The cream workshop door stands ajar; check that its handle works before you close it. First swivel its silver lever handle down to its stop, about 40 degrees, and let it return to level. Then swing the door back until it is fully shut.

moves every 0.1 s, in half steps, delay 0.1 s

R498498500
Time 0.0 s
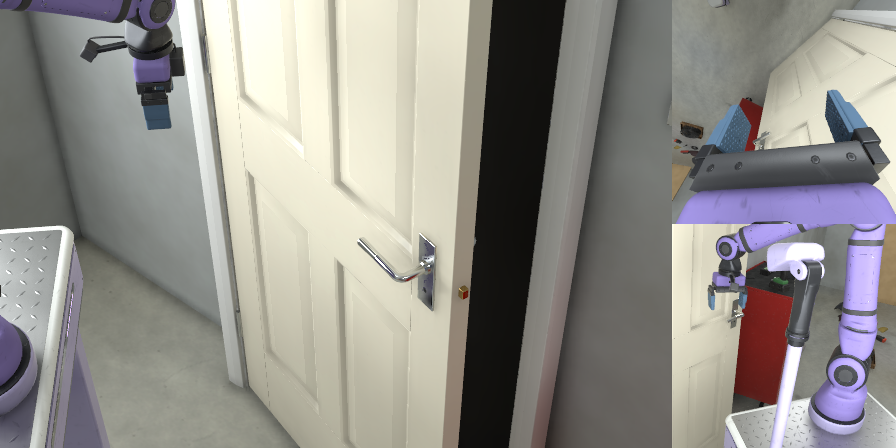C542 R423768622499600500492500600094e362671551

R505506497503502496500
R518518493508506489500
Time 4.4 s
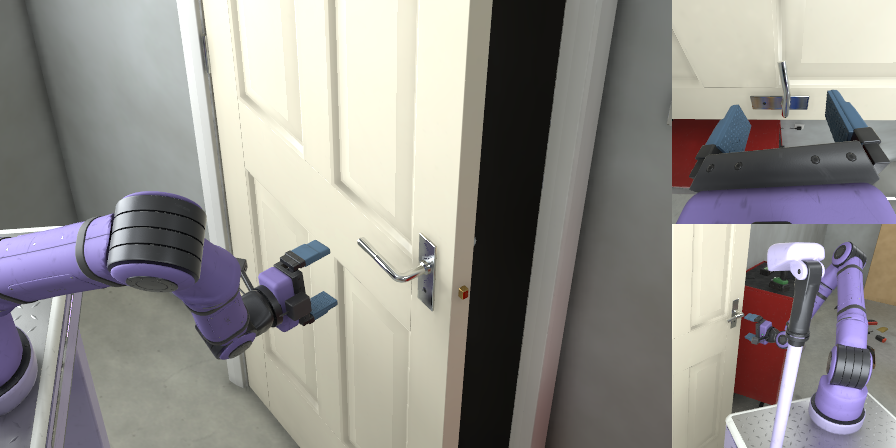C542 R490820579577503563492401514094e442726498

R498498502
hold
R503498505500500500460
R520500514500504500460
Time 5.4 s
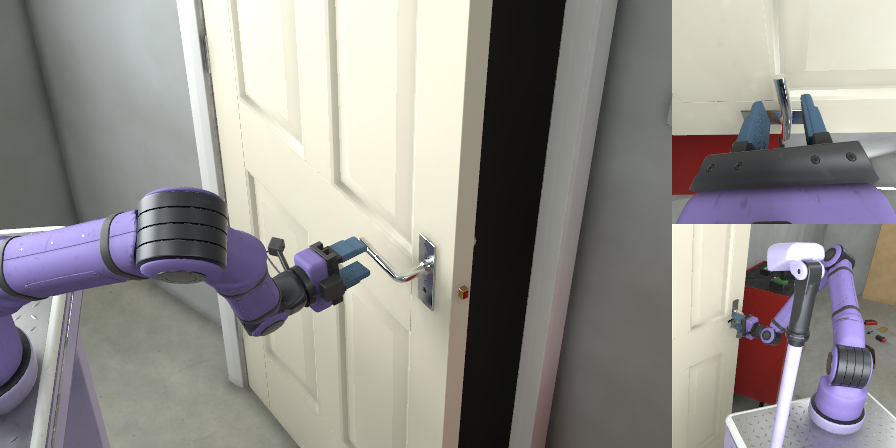C542 R506820590582500557492401512040e448731506

R536500525
R522514514495500497500
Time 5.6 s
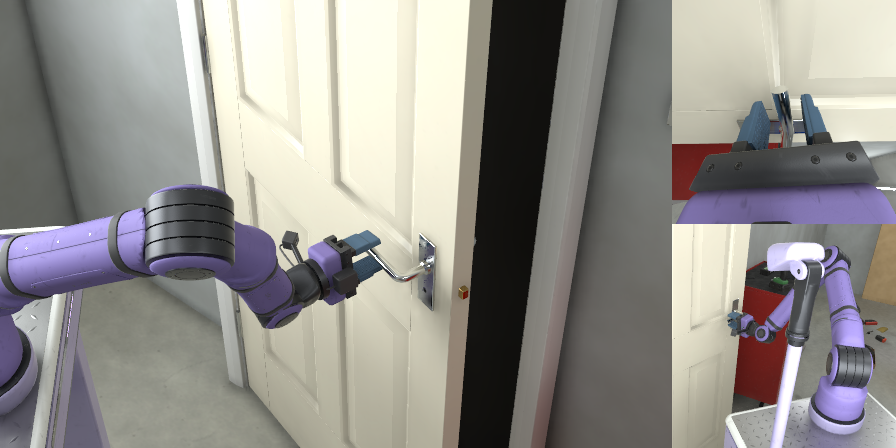C542 R511820593582500557491401513040e450733509

R513526505485500491500
R507530497477500483500
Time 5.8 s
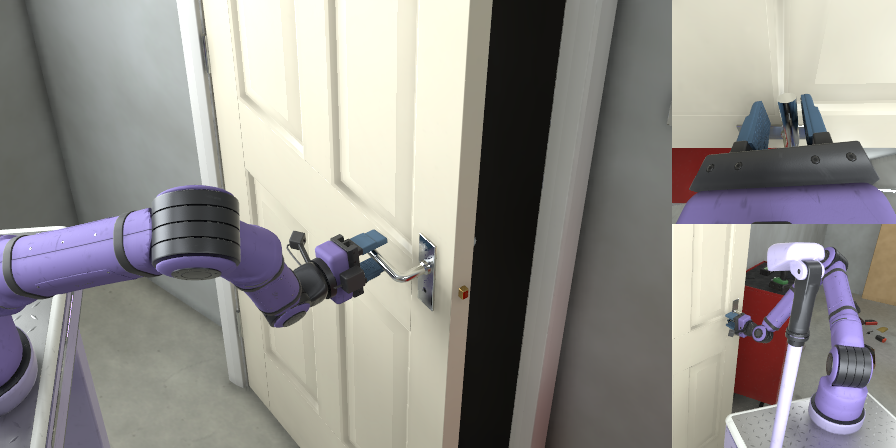C542 R513823594582501557490402516040e452734511

R505528495469500480500
R504526493467500479500
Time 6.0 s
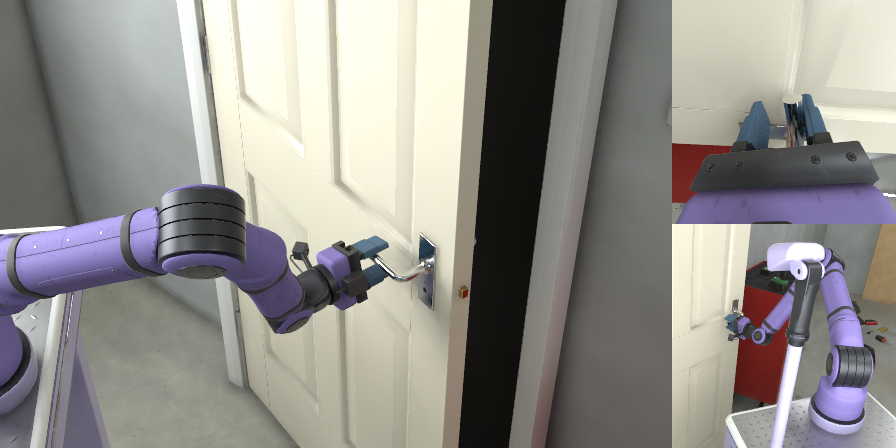C542 R514826594582500557483405525041e453736513

R504524491468500477500
R506524489468500477500
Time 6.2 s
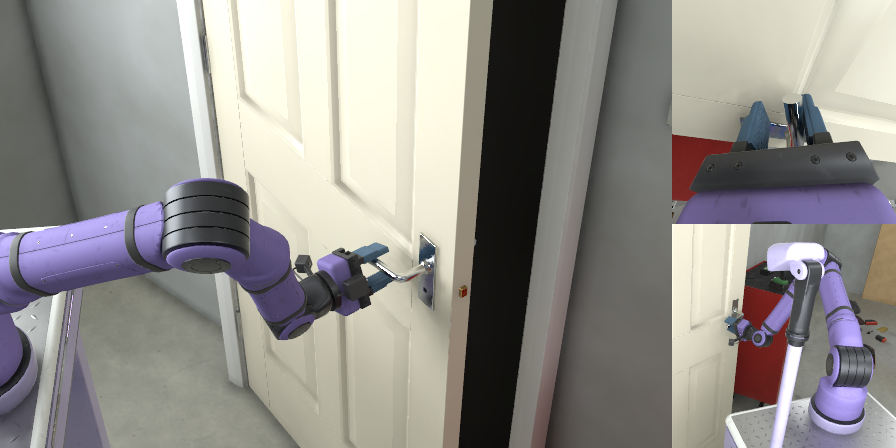C542 R514829593582500557475410536041e454737516

R506520489468502477500
R507518487467502479500
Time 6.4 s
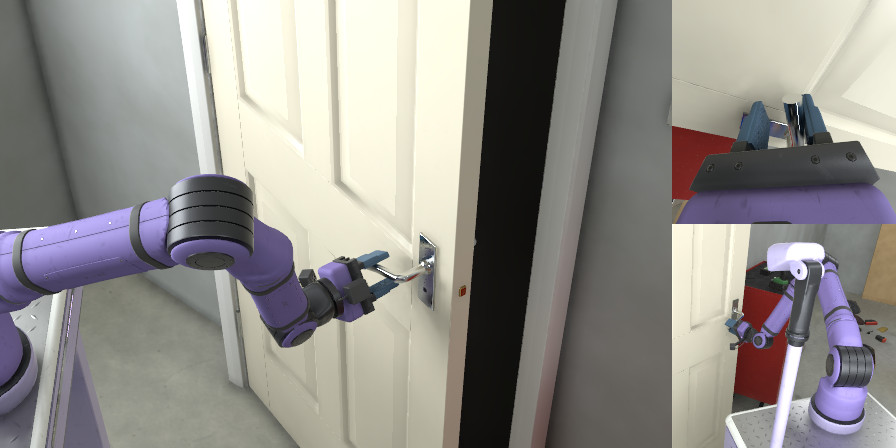C542 R515832592582500557467418547041e455738519

R509518485467500479500
R509516484469500480500
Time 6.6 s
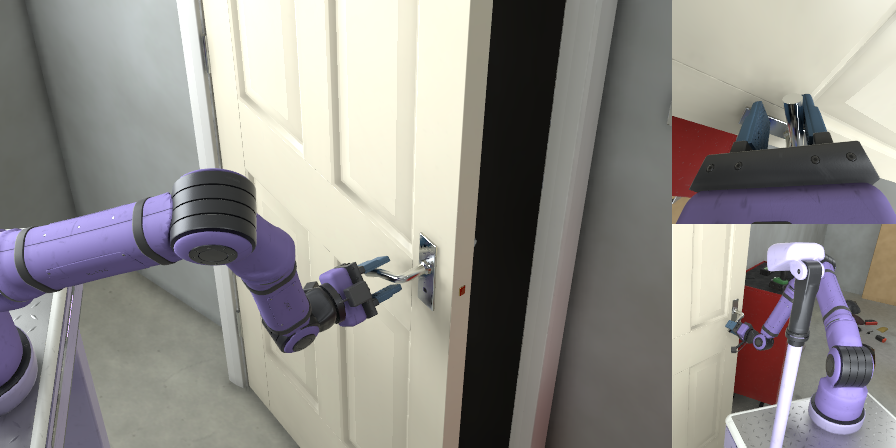C542 R516834591582500557462427556041e456738522

R509514485473500482500
hold
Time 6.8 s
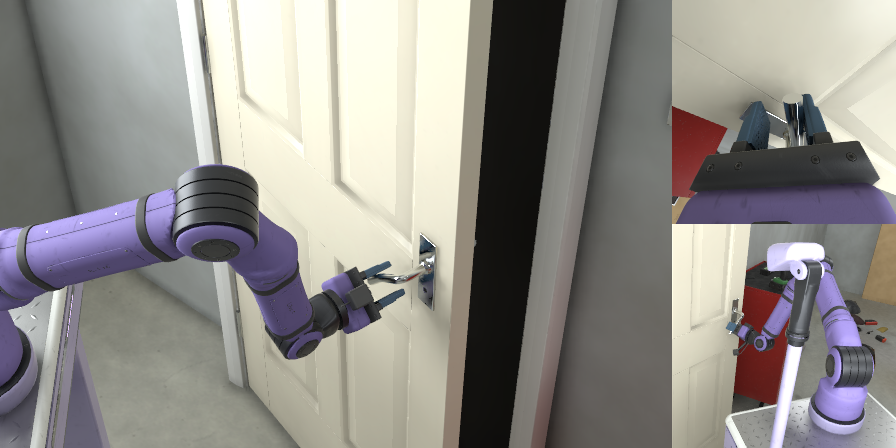C542 R517836589582500557456437564042e457739524

R501506494495502497500
hold
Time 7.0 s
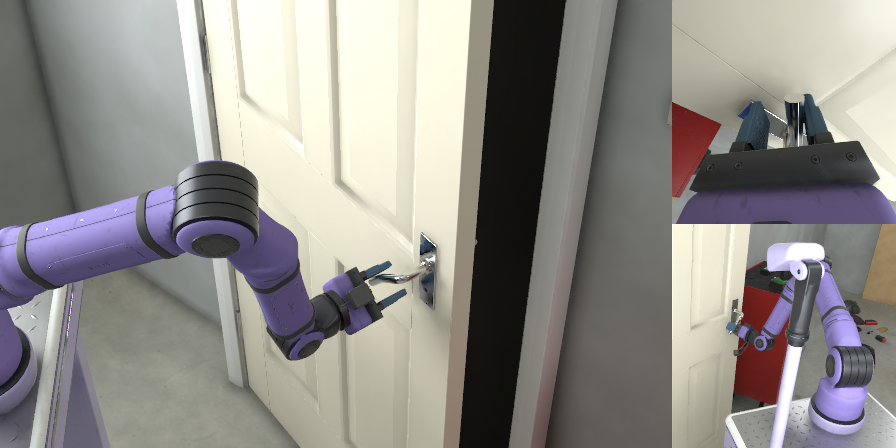C542 R518835589582500557454440565042e457738526

hold
R496500501512500511500
